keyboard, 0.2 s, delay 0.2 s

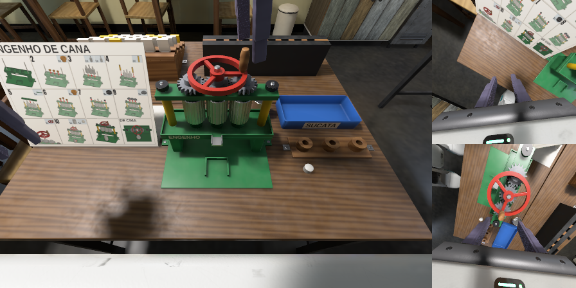R 69 186 373, 15 99 4, -24 0 97, 78. L -365 277 195, 0 100 0, 77 0 64, 41. Base. Head 0 55. Camera 509, 0 82 57, 100 0 0

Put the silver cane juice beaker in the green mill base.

R> d21 f30 w23 i1 q20 l1
